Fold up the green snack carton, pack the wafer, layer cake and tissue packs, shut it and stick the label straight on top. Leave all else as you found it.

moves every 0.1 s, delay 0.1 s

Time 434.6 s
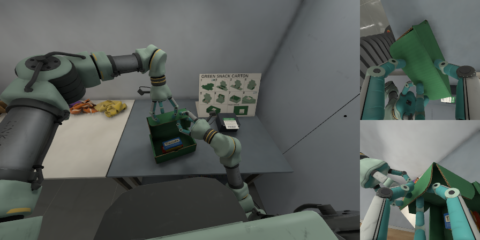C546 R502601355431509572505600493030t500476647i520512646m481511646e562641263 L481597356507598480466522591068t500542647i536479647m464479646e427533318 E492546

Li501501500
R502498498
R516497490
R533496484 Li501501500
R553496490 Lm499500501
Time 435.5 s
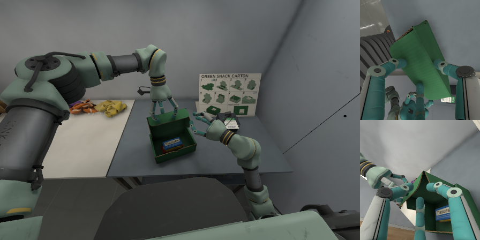C546 R524600355431509572506600493032t500476647i521513646m480512646e585636260 L481598356508598480466521591059t500538646i532482646m467481646e427534318 E492546

R558497518e537482504 L501514493501500500500t500495500i495503500m505503500
R538496511 L500516495t500497500i499500501m501501501
L499517496
R506498502 L499518498496500498500t500499500i501500501m499501501
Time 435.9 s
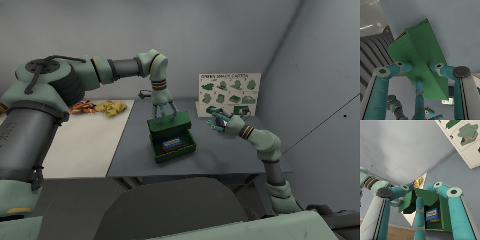C546 R541600361431509572505600493032t500476647i521513646m480512646e594632260 L482602354507598481465520592041t500530645i523486644m476485645e425536318 E492546

L499517499493500498500t500502501i504499502m496499501
L500515495497500499500t500504502i507498503m494498502
L503513489505500502500t500504501i507498502
L506515480516500506500t500503501i506499502m495499502
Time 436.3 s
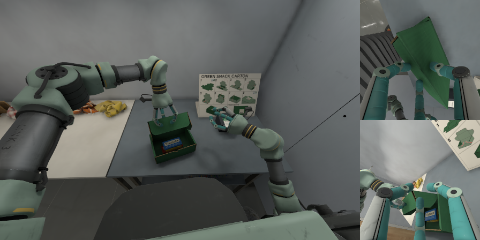C546 R542600361431509572505600493032t500476647i521513646m480512646e594632260 L482606354509597477466525591049t500533646i527483646m473483646e426540319 E492546

L509518471525500510500i504500501m496500501
L510522467530500511500t500501500i503501500
L511525466532501512500m498502500
L510527469531501511500t500499500
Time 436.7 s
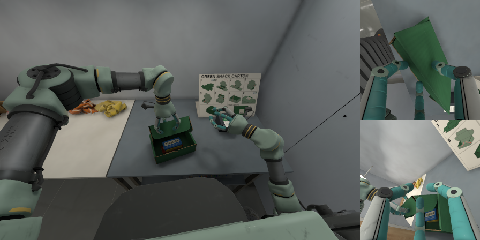C546 R542600361431508572505600494032t500476647i521513646m480512646e594632260 L484612347498600501464498593057t500536647i531481647m469481647e423538318 E492546

L509528473530501510500i500502500m501503500
L507528478528500509500t500494499i493505498m507505498
L506528481526500509500t500493498i492506497m508506497
L505528484525500509500i492505498
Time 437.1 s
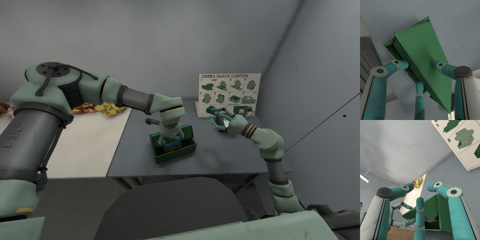C546 R542600362431508572505600493032t500476647i521513646m480512646e594632261 L487620340487594532467465588054t500536647i529482646m471482647e431537320 E492546

L505527485522500508500
L505519484505500501500t500497499i499502500m500502500
L505510483486500494500t500501500i505499501m495499501
L503503487467500487500t500503500i509497501m492497501
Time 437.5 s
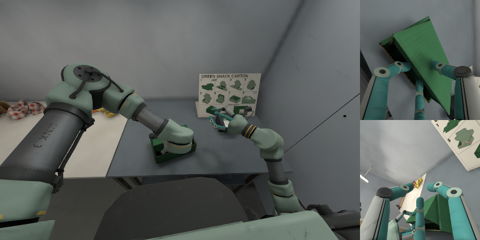C546 R542600361431508572505600493032t500476647i521513646m480512646e594632261 L488628336481585548470448580048t500536646i525484645m475484645e440541321 E492546

L501501491458500484500t500502500i509497501m492497501
L500501497456500483500m494498501
L500504499460500484500
L500507501468500487500t500499500m499500500
